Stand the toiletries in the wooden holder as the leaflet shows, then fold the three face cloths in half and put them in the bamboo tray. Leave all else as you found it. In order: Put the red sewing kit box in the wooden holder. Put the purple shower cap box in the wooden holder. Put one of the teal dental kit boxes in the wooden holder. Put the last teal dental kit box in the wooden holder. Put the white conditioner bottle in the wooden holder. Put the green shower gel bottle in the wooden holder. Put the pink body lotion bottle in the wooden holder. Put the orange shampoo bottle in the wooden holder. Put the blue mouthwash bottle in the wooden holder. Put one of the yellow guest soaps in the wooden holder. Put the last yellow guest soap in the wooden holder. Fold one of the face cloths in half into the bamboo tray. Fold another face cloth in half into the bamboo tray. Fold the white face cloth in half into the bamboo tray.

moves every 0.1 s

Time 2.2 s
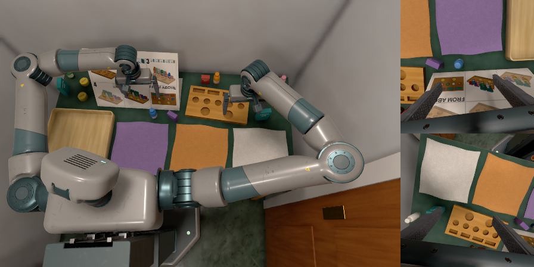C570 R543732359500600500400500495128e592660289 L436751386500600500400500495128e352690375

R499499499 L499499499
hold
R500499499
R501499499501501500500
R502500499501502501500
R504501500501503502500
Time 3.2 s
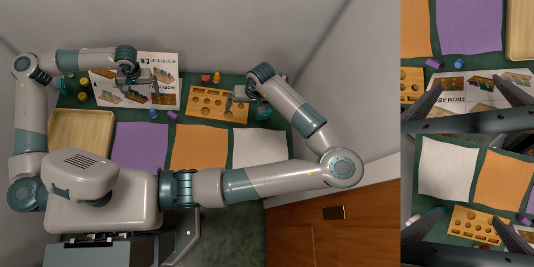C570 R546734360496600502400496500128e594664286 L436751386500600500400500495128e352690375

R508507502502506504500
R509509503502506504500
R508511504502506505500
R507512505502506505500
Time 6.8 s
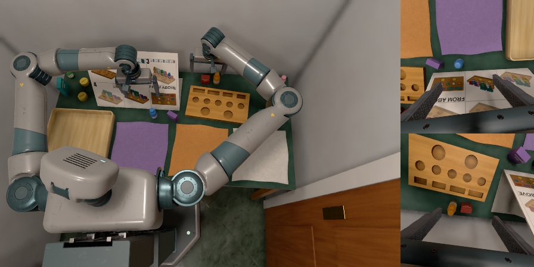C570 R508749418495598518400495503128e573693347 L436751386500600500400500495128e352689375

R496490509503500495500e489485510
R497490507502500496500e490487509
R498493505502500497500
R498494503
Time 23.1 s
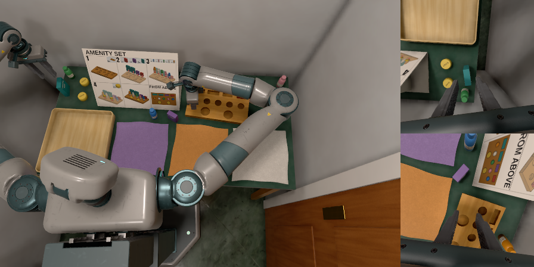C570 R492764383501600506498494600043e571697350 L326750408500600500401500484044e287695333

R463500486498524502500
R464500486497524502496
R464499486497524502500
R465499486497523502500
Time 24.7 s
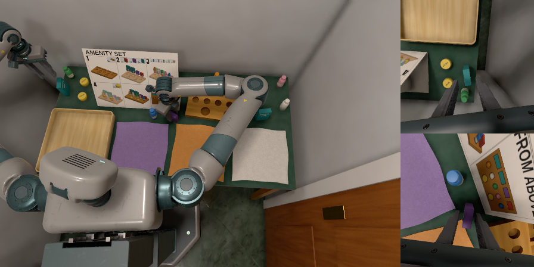C570 R467781374500600500552500586039e551706366 L326750408500600500401500484044e287695333

hold
hold
hold
R500500500500500500497
hold
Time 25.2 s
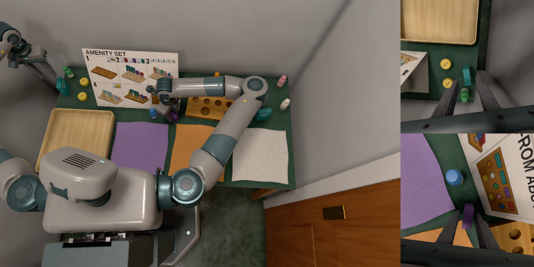C570 R467782374500600500552500586036e551707366 L326750408500600500401500484044e287695333

R500499499500500500497
R501499499
R501499499500500501497
hold
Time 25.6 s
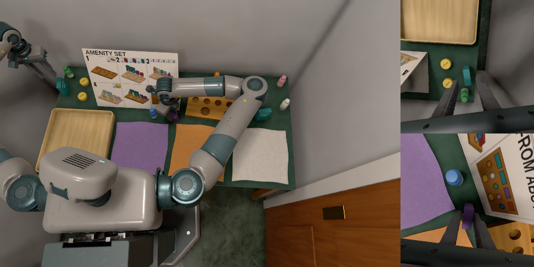C570 R467782374500600500552500586030e551707366 L326750408500600500401500484044e287695333

R501499499500500500497
hold
R500499499500500500497
hold
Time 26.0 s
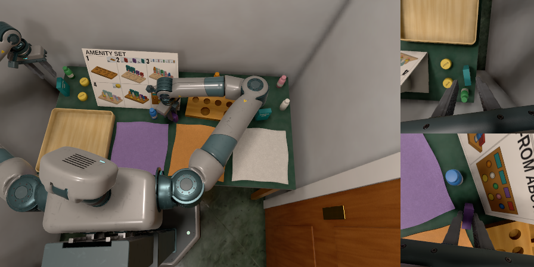C570 R467782374500600500552500586024e551707366 L326750408500600500401500484044e287695333

R500499499500500500497
hold
R501500499500500500497
hold
R501500499500500500497
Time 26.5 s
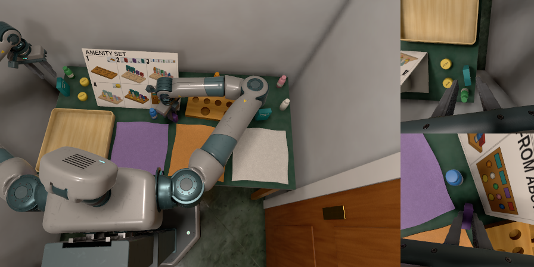C570 R467782374500600500552500586021e551707366 L326750408500600500401500484044e287695333

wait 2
R501494499
R501487499
R501476499
R501469500
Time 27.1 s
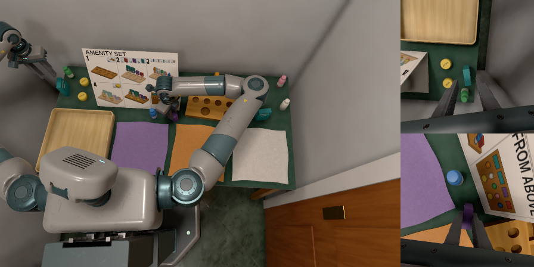C570 R467779374500600500552500586021e552705366 L326750409500600500401500484044e287695333

R505467501500499500500
R510468504500498500500
R519475508500497500500
R528483512500495500500
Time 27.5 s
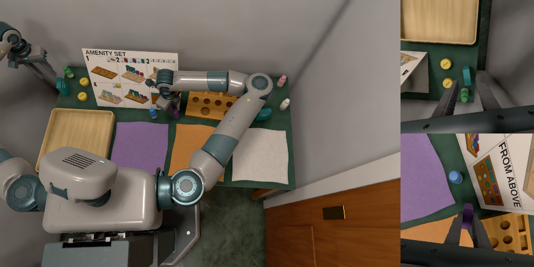C570 R470769376500600500550500586021e554699364 L326750408500600500401500484044e287695333

R539490517500494500500e528493478
R548495521500492500500e535497472
R555497525500491500500e536499469
R560498527500490500500e535499467
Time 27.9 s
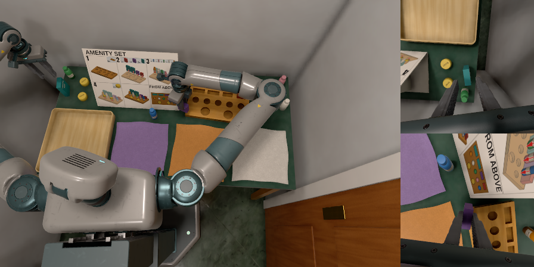C570 R483766382500600500543500590021e564698356 L326750408500600500401501484044e287695333

R562498528501490500500
R563498528501490500500
R563498528501490500500
R563498528500490499500
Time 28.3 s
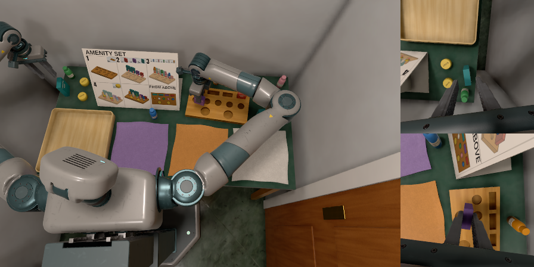C570 R503766392499600500533500594021e575698345 L326750408500600500401500484044e287695333

R563498528500490499500
R562498528501490499500
R558499526501490500500
R552501523501491500500e508499488
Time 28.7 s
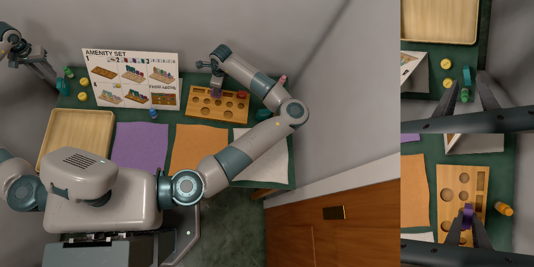C570 R522766401500600500522500597021e580699338 L326750409500600500401500484044e287695333

R542506519501493499500
R533511515501495499500
R523517510501496499500
R515521506
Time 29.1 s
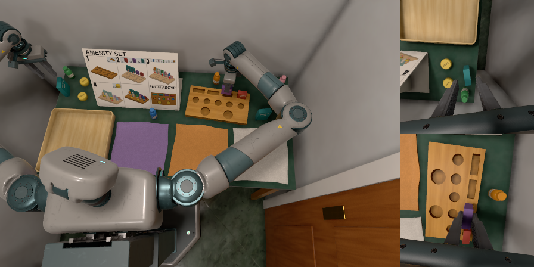C570 R534769407500600500515500599021e582699336 L326750408500600500401500484044e287695333

R508521503
R503517500
R501510500
hold
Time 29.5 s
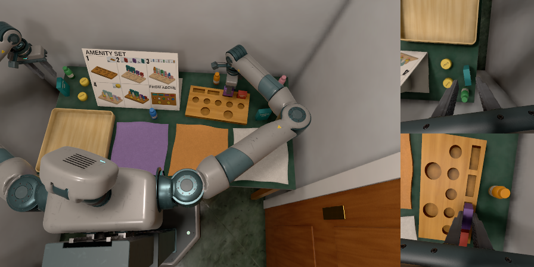C570 R536775408500600500514500599021e582702335 L326750408500600500401500484044e287695333

hold
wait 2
R499500499
R499501499499499500500
R499503499
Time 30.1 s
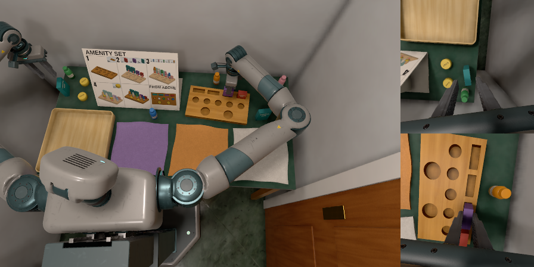C570 R536776408500600500514500599021e582702336 L326750408500600500401500484044e287695333

R499504499
R500505499
R500505499
R500505499
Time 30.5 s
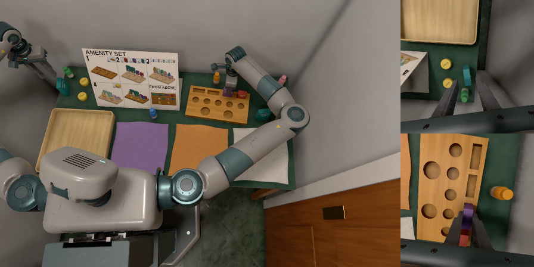C570 R536778408500600499513501599021e582703336 L326750408500600500401500484044e287695333

R500506499
R499506499
R499506499
R500505499
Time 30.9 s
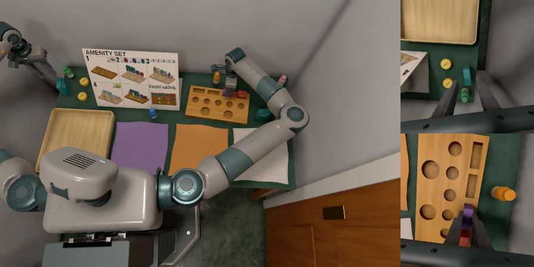C570 R536780408500600499513501599021e582703336 L326750408500600500401500484044e287695333

hold
R500499499
hold
hold
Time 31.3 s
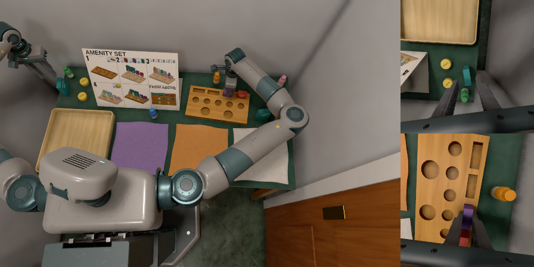C570 R536780408500600499513501599021e582704336 L326750408500600500401500484044e287695333

hold
hold
hold
R500499499500500500515
hold
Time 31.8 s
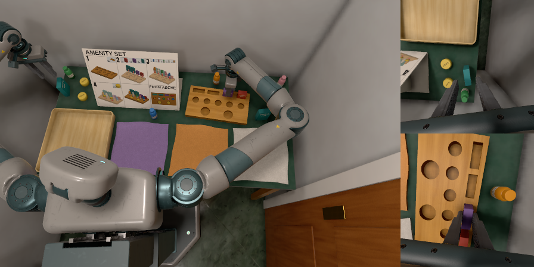C570 R536780408500600499513501599036e582704336 L326750408500600500401500484044e287695333

hold
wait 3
R500493499
R500486499
R499476499
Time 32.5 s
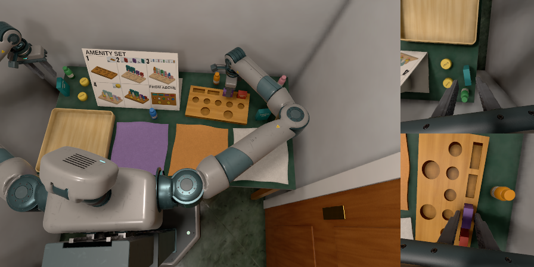C570 R536778408500600499513501599036e582703336 L326750409500600500401500484044e287695333

R500468499
R502461497501499499500
R505458495
R512463490500497500500
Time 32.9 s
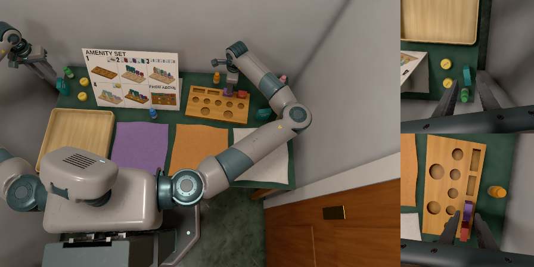C570 R536768407501600500513500599036e582699335 L326750408500600500401500484044e287695333

R519471485500496500500
R528481478500494500500
R536489472500493500500
R545495466500491500500
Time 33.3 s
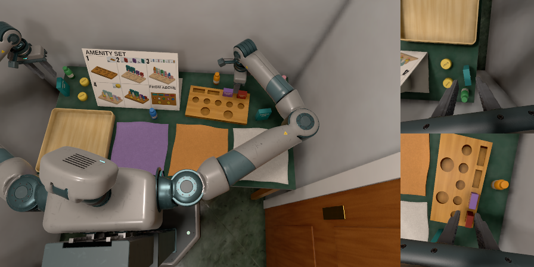C570 R544760402500600501507499600036e587697328 L326750409500600500401500484044e287695333

R551498462500490500500
R554499459500489500500
R554499459499489500500
R552499461499490500500
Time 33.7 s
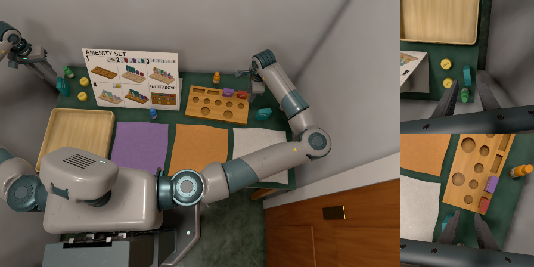C570 R561760390500600501496499600036e594698311 L326750408500600500401500484044e287695333

R547500465499491500500
R539505470500492500500
R530510476500494500500
R521518483500496499500
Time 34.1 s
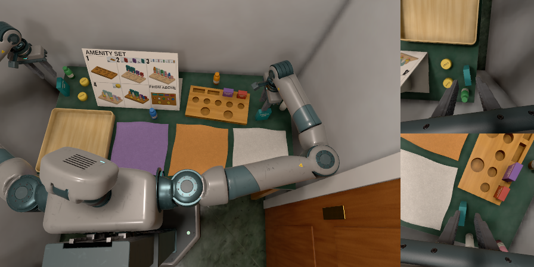C570 R574761380500600501486499599036e598699298 L326750408500600500401500484044e287695333

R513524489
R507528494
R502528497500499500500
R501524498
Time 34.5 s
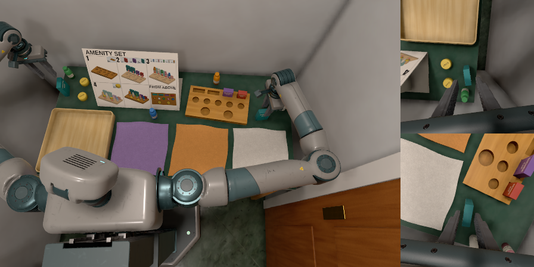C570 R578770378500600500484500599036e599700295 L326750409500600500401500484044e287695334

R500519499
R500512499
hold
hold
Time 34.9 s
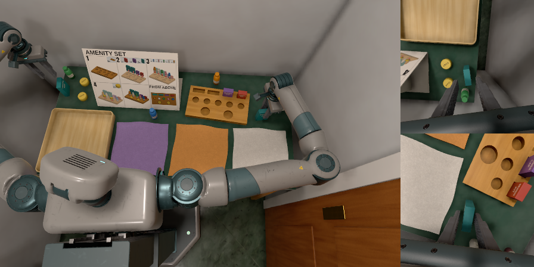C570 R578775378500600500484500599036e599701295 L326750408500600500401500484044e287695334

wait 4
R499498499
hold
hold
R499499499500500500497
hold
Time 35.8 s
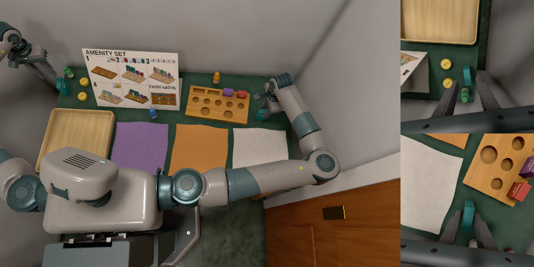C570 R578775378500600500484500599033e599701295 L326750408500600500401500484044e287695334

R499499499500500500497
hold
R499499499500500500497
hold
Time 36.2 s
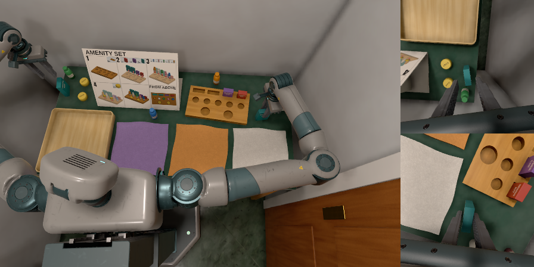C570 R578775378500600500484500599027e599701295 L326750408500600500401500484044e287695334

R500499499500500500497
hold
R500499499500500500497
hold
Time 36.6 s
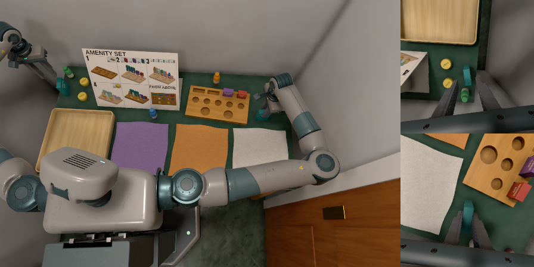C570 R578775378500600500484500599022e599701295 L326750408500600500401500484044e287695334

R499498499501500500497
hold
R499498499500500499497
hold
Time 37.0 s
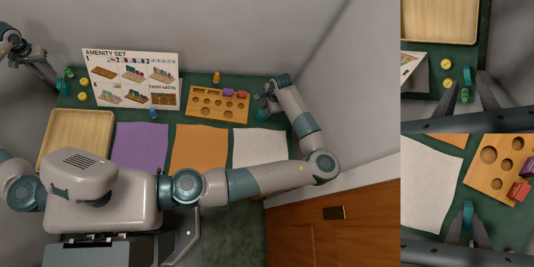C570 R578775378500600500484500599021e599701294 L326750408500600500401500484044e287695334

R500499500500500500500
hold
R500499499
hold
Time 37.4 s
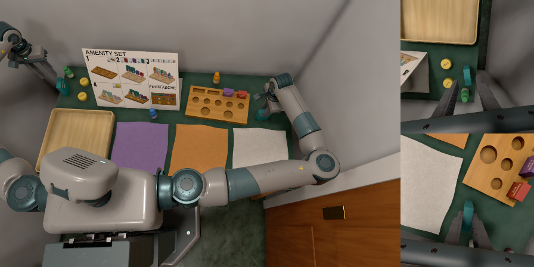C570 R578775378500600500484500599021e599701295 L326750408500600500401500484044e287695334

R499498499
R499493499 L499502499
R499487499 L499504500
R499478499 L499506500
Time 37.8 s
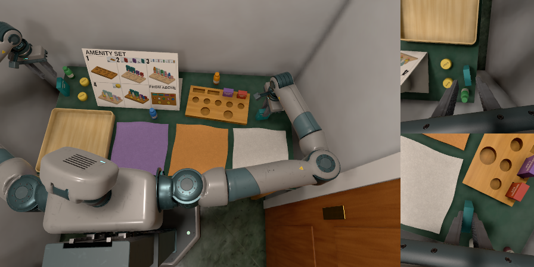C570 R578773378500600500484500599021e599701295 L326750409500600500401500484044e287695334

R499471499 L500506501
R495467501500501500500 L500507501
R490467502 L500509501500500500497
R482474505500503500500 L499512501
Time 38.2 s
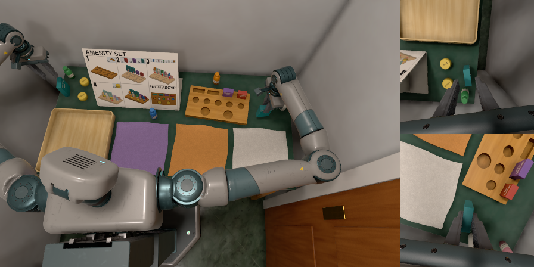C570 R576763378500600501485499599021e599700295 L326753409500600500401500484041e287696334

R473481508500504500500 L499514502
R463488512500506499500 L499515502500501500500
R454493516500507500500 L499515502
R446496518500508500500 L500516502
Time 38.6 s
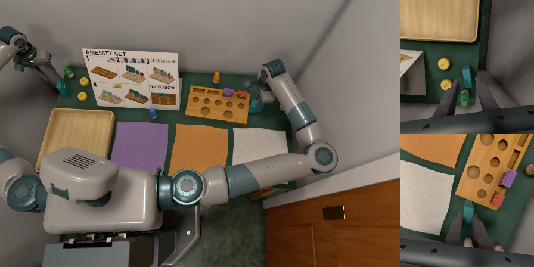C570 R565759382500600501491499600021e597699302 L326758410500600500401500484041e288698334

R441498520500509500500 L500517501500500500497
R438498520500509500500e484491548 L500517501e501506503
R437498521500510500500 L499517501e501507501
R436497521500510500500 L499517501
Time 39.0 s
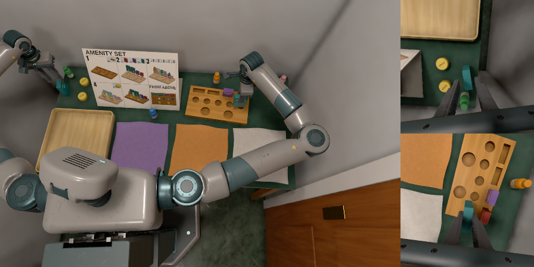C570 R545759389501600500502500600021e593698316 L326764411500600500401500484038e288700335

R436497521500510501500e475493552 L499517500
R440498523500509501500 L500515500
R446500525500508501500 L500513500
R456504528500506500500 L500512499
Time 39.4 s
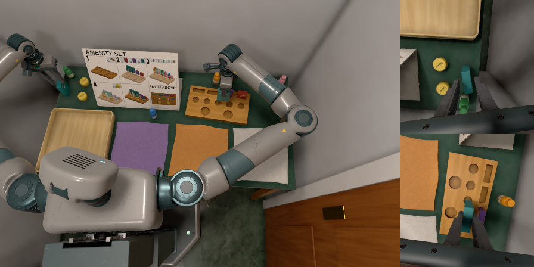C570 R526759397500600500512500599021e585696332 L326769411500600500401500484038e288702335

R466507530 L500511499
R477509532501502500500 L500511499
R485511531 L500509499
R491514524 L500508499
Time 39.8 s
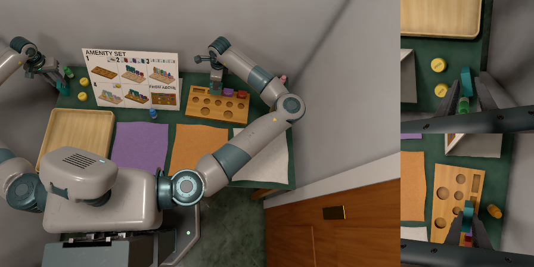C570 R519762407501600500514500599021e577697343 L326772411500600500401500484038e288704335

R495517517 L500506499
R498517508 L500506499
R499514504 L500505499
R500509500
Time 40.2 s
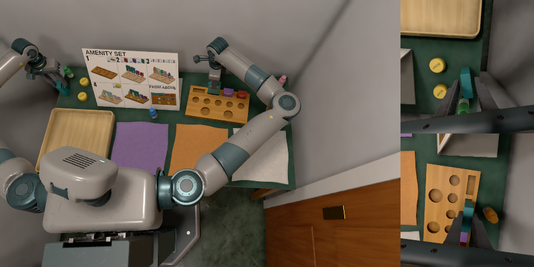C570 R518768410501600500514500599021e574699346 L326775411500600500401500484038e288705335

hold
R500501499
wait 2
R500500499
R500501500500500501500
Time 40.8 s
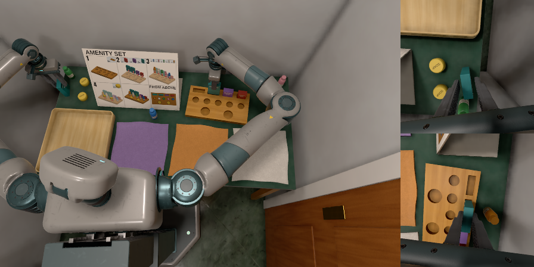C570 R518769410500600500514500599021e574700346 L326775411500600500401500484038e288705335

R499503500
R500504500
R500505500
R500505499501500500500
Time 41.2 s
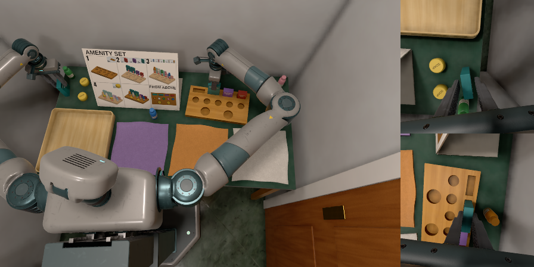C570 R518770410500600500514500599021e574701346 L326775411500600500401500484038e288705335

R500506499
R500506499
R500506499
R500506499
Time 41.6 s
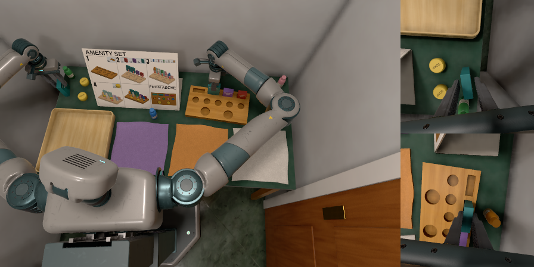C570 R518772411500600501514499599021e574702346 L326775411500600500401500484038e288705335

R500505499
hold
R500499499
hold
hold
